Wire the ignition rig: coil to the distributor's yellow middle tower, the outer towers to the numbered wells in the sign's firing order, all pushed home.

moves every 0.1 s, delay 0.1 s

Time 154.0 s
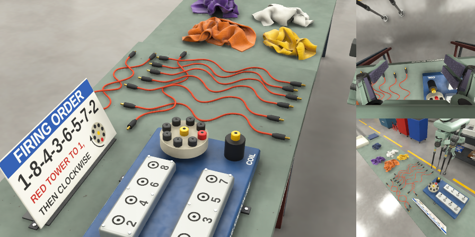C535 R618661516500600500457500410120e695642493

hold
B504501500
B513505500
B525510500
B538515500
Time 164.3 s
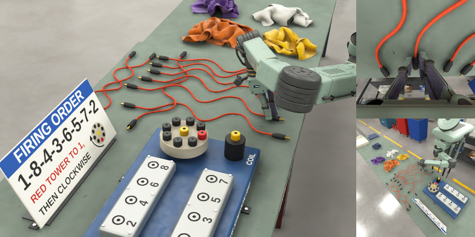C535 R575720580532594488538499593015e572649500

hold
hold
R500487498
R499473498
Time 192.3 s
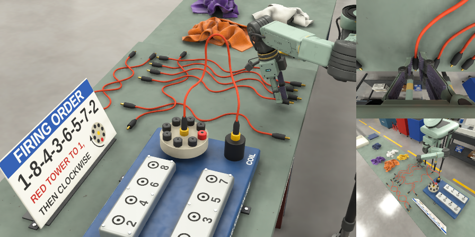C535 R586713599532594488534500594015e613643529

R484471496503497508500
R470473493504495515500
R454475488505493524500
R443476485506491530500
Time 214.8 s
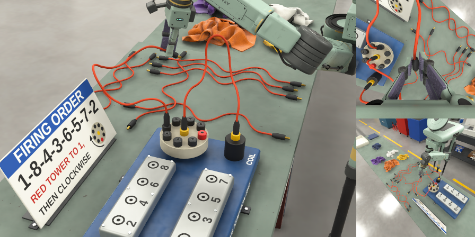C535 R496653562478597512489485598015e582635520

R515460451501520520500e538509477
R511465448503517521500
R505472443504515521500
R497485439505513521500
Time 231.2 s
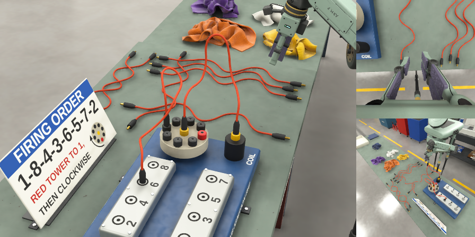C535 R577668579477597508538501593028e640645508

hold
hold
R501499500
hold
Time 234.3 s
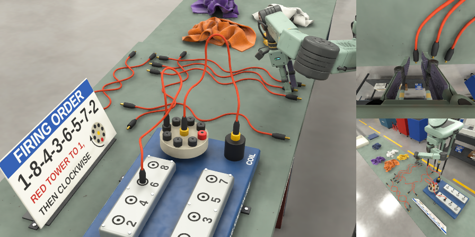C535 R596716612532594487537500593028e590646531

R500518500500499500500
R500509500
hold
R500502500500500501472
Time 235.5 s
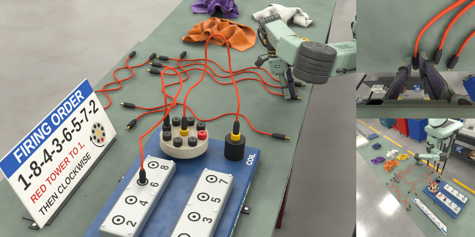C535 R596720612532594488536500593015e589648531

hold
R500486499
R499472499
R499465498
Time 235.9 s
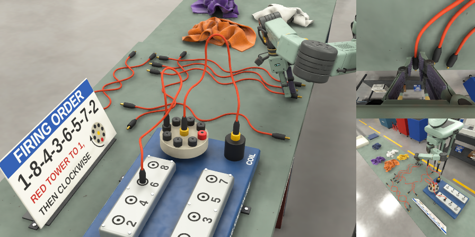C535 R596716612532594487536500593015e590647531

R497468495501500501500
R489467487503501504500
R481464477505501507500e532500474
R474461466508501511500
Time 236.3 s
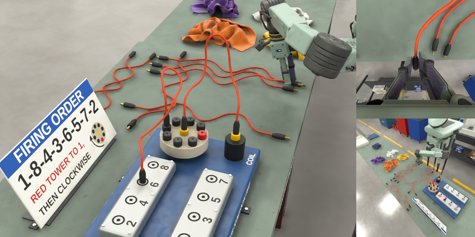C535 R593702608527596490537499593015e596642528

R469462460509501513500
R465461457509501514500e554502471
R465462455509501515500e553501477
R466464455509501515500e553498482
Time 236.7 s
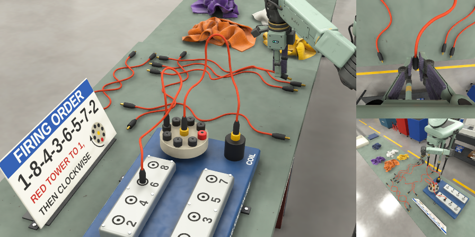C535 R578684590507600505539493592015e621645512

R466465452510501515500e548505485
R469468451509501515500e538515487
R470471448509501515500e538512490
R473474445508501514500e534510493
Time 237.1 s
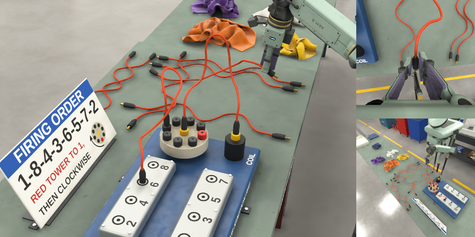C535 R567672572488598518542489590015e635648508

R475476442507501514500
R478480440506500514500
R480484439506500513500
R483486437506501513500
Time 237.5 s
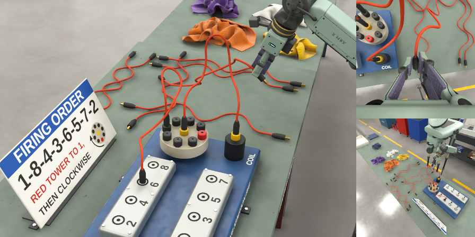C535 R557663547470591528545488588015e646654505

R485489437505501512500
R486491435504501512500
R488493436504501512500
R488495434504501512500
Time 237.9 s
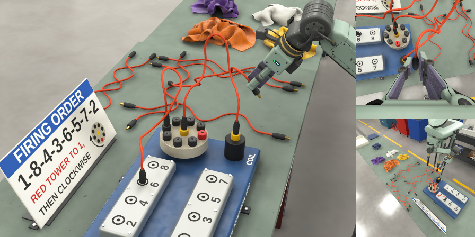C535 R551658520455582535549490586015e649663504

R486497435504502512500
R482500438505503513500
R477503442505504514500
R469508455506506515500
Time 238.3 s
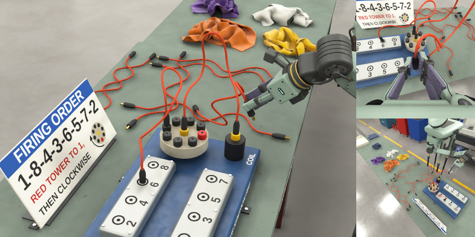C535 R544657490442568545556493583015e641668504

R463513473506507515500
R457520499506509514500
R453525520506510513500
R451528536506510511500
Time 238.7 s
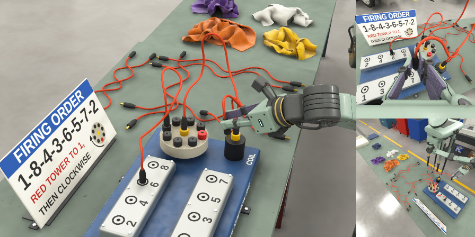C535 R527665486436551558567498575015e626673507

R454527542506510509500
R456526545506509508500
R458525544506507507500
R463521541505504506500
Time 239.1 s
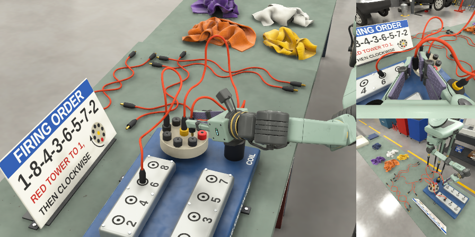C535 R509676504439538570576501566015e614684512

R469516537
R477510528502500502500
R483507521
R490504511
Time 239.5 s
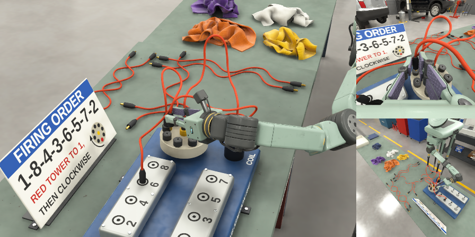C535 R498681517439533572577502564015e609691515

hold
hold
hold
hold
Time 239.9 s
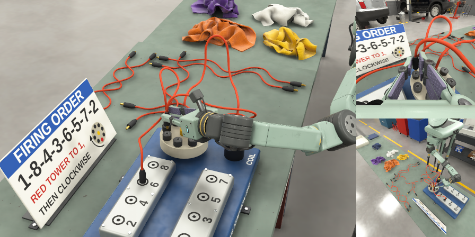C535 R497681517439533572576502564015e609691516

hold
hold
hold
hold
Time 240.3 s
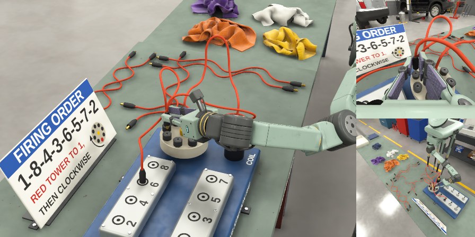C535 R497681517439533572576502564015e609691516

hold
hold
R500505500500500501500
R500509500501500502500
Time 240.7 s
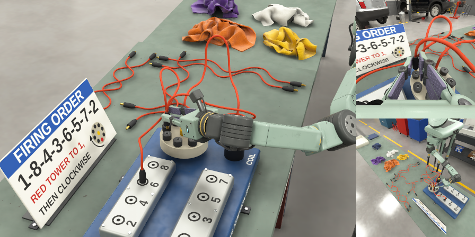C535 R497681517439533572576502564015e609691516

R500510500501500502500
R500507500
R500506500
R500507500
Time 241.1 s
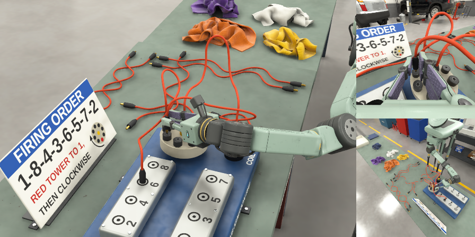C535 R497685517438531572577503564015e610694516

hold
hold
hold
R499511500498499498500
R498521500497499496500
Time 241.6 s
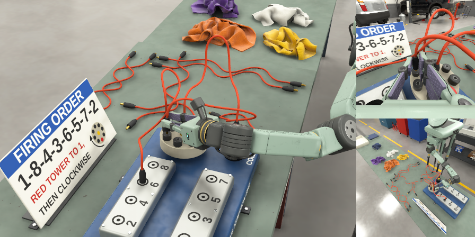C535 R497686517438531572576503564015e610695516

R497526499496499495500
R496528499496500494500
R496529499
R496526500
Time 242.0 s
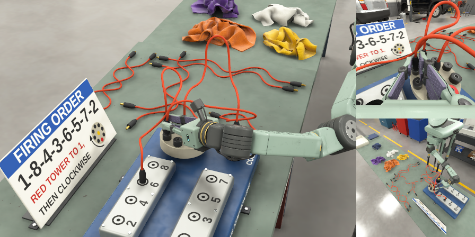C535 R497689517438532571576503565015e610696516

hold
R497525500
R498517500498500497500
R499508500499500498500
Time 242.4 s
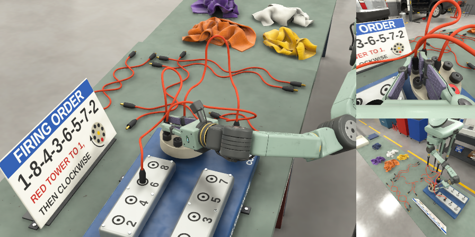C535 R497689517438532571576503565015e610696516

R500502500500500499500
R500498500500500500500
R500497500
R500497500500501501500
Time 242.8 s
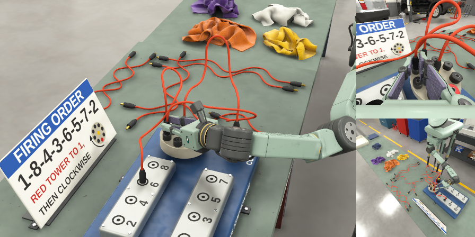C535 R497689517438532572576503565015e610696516

hold
R501497500501500501500
hold
hold
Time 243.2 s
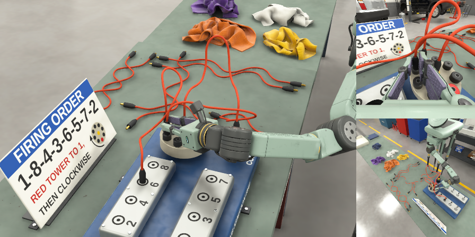C535 R497689517438532572576503564015e610696516

R501497500501500501510
R501497500501500501508
hold
hold
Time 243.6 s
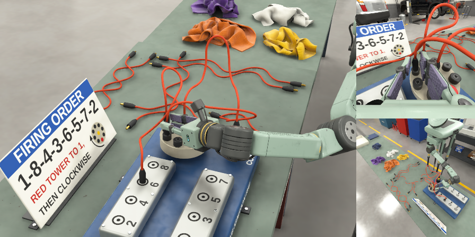C535 R498687517438531572576503564023e610696516

R501501498
R508495490
R515489481500500499505
R519487478499499499500
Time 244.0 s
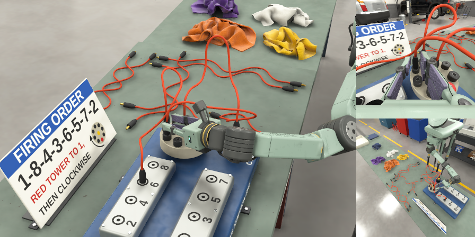C535 R500687515438530572576503565023e611696516

R520486479497497497500
R526485476493492492500
R532481472489488488500
R540477466485484483500
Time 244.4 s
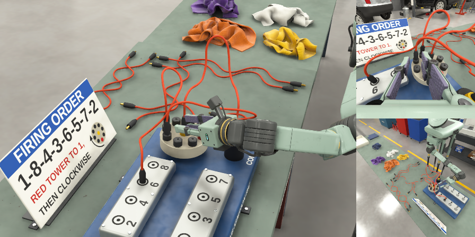C535 R511679503434543562569502572028e621689510

R544475464484481478500
R547474464485479475500
R546476468487478474500
R545478476489476473500
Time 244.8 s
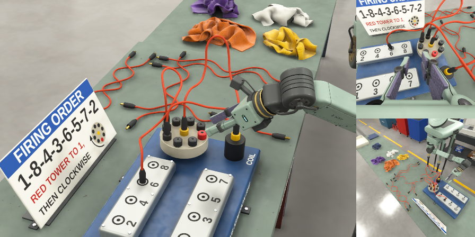C535 R528670490439571535549499587028e633675505

R543481488491475474500
R537487505494474476500
R533491520495472478500e520455507
R528498538497471481500e520457509
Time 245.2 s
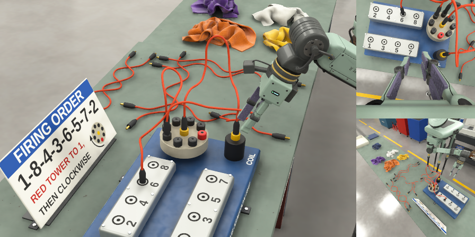C535 R546663489464593503508499600028e644651506

R523503552499470484500e513465509
R516508561501472488500e504476508
R511509564502474491500
R510511567504475492500e490489505
